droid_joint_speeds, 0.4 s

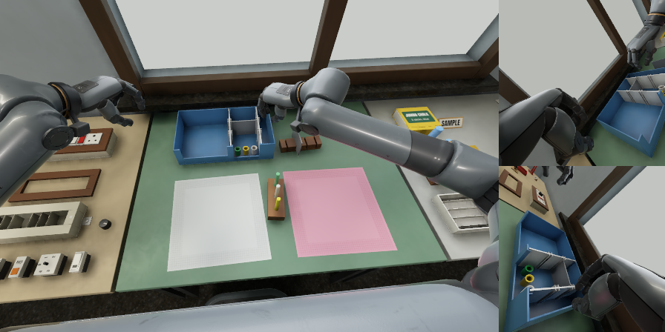R joints 37 58 -49 114 44 -43 16, 614 -113 896, 28 4 -96, 67 71 23, 13, tips 17 32 124, 25 61 125, 6 61 125, -13 40 67. L joints 6 64 -7 129 55 -51 17, 564 237 982, 29 -16 -94, -83 44 -33, 30, tips 17 -23 124, 26 -70 125, 6 -70 124, -13 -41 67. Torso joints 619. Base. Camera 121 -7 1362, 56 -5 -83, -9 -100 0

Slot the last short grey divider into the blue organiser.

[0.29, 0.41, -0.09, -0.14, 1.76, 0.08, -1.95, 0.86, 0.000, 0.000, 0.000, 0.000, 0.000, 0.000, 0.000, 0.000, 0.000, 0.000, 0.000, 0.000, 0.00, 0.00, 0.00, 0.00, 0.00, 0.00, 0.00, 0.68, 0.000, 0.000, 0.000, 0.000, 0.000, 0.000, 0.000, 0.000, 0.000, 0.000, 0.000, 0.000, 0.000, 0.000, 0.000, 0.000]
